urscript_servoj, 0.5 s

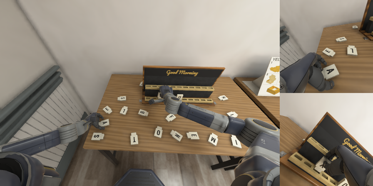R joints 42 66 -101 98 1 -59 79, 601 -127 894, 44 -2 -90, 90 5 44, 3, tips 18 50 119, 22 69 126, 4 69 126, -10 40 66, -21 39 60. L joints 87 80 -131 119 11 -33 108, 408 257 820, 15 -40 -91, -93 -36 0, 39, tips 15 -10 124, 15 -83 125, 6 -44 74, -10 -41 66, -21 -39 59. Torso joints 555. Base. Camera 113 4 1417, 69 3 -72, 4 -100 0
servoj([0.7386, 1.1454, -1.7596, 1.7107, 0.0227, -1.0360, 1.3729]) # right
rq_move(246) # right
set_thumb([0.018, 0.050, 0.119]) # right
set_index([0.022, 0.069, 0.126]) # right
set_middle([0.004, 0.069, 0.126]) # right
set_ring([-0.010, 0.040, 0.066]) # right
set_little([-0.021, 0.039, 0.060]) # right
servoj([1.5112, 1.4013, -2.2804, 2.0698, 0.1873, -0.5714, 1.8903]) # left
rq_move(153) # left
set_thumb([0.015, -0.010, 0.124]) # left
set_index([0.015, -0.083, 0.125]) # left
set_middle([0.006, -0.044, 0.074]) # left
set_ring([-0.010, -0.041, 0.066]) # left
set_little([-0.021, -0.039, 0.059]) # left
set_torso([0.555])
set_base([0.000, 0.000, 0.0000])

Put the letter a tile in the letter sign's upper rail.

servoj([0.7400, 1.0963, -1.7900, 1.6668, -0.0427, -1.0012, 1.4022]) # right
rq_move(255) # right
set_thumb([0.014, 0.051, 0.120]) # right
set_index([0.021, 0.061, 0.125]) # right
set_middle([0.005, 0.066, 0.124]) # right
set_little([-0.021, 0.040, 0.059]) # right
servoj([1.5126, 1.3704, -2.2929, 2.0442, 0.1638, -0.5657, 1.8862]) # left
set_torso([0.557])
set_base([0.000, 0.000, 0.0002])
